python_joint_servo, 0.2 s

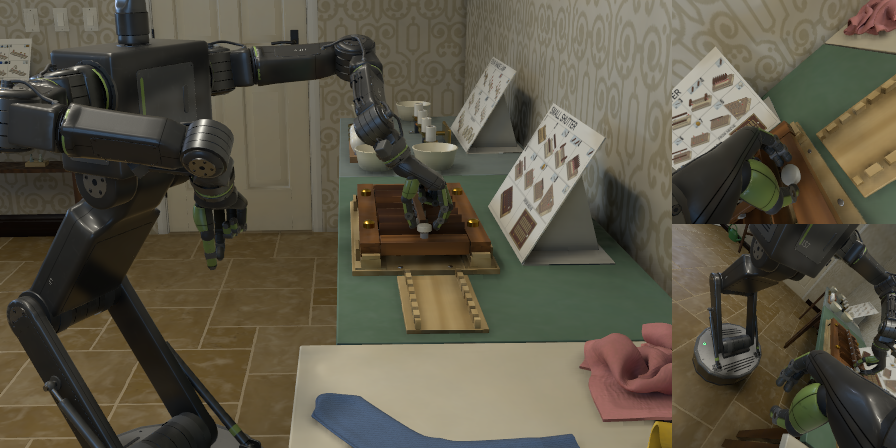R joints 99 58 -106 87 -48 86 82, 424 -280 150, 0 0 -100, -54 84 0, 26, tips 15 26 124, 23 68 126, 7 67 125, -10 41 66, -21 39 60. L joints 96 41 -114 99 53 -71 99, 558 226 86, 0 -1 -100, -88 -47 1, 32, tips 15 -23 124, 24 -69 126, 6 -70 126, -10 -41 60, -22 -40 55. Torso joints 418. Base. Camera 1230 -1243 588, -49 82 -30, 86 51 -2
right.servo_j([1.722, 1.009, -1.847, 1.514, -0.840, 1.502, 1.423])
right.gripper.move(0.026)
right.move_thumb(0.015, 0.026, 0.124)
right.move_index(0.023, 0.068, 0.126)
right.move_middle(0.007, 0.067, 0.125)
right.move_ring(-0.010, 0.041, 0.066)
right.move_little(-0.021, 0.039, 0.060)
left.servo_j([1.681, 0.712, -1.990, 1.733, 0.919, -1.235, 1.734])
left.gripper.move(0.032)
left.move_thumb(0.015, -0.023, 0.124)
left.move_index(0.024, -0.069, 0.126)
left.move_middle(0.006, -0.070, 0.126)
left.move_ring(-0.010, -0.041, 0.060)
left.move_little(-0.022, -0.040, 0.055)
torso.move(0.418)
base.move(0.000, 0.000, 0.000)

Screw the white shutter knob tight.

right.servo_j([1.714, 1.009, -1.849, 1.514, -0.843, 1.494, 1.417])
left.servo_j([1.633, 0.580, -1.946, 1.602, 1.014, -1.486, 2.032])
left.move_index(0.024, -0.070, 0.126)
left.move_ring(-0.010, -0.040, 0.064)
left.move_little(-0.022, -0.040, 0.058)
torso.move(0.423)
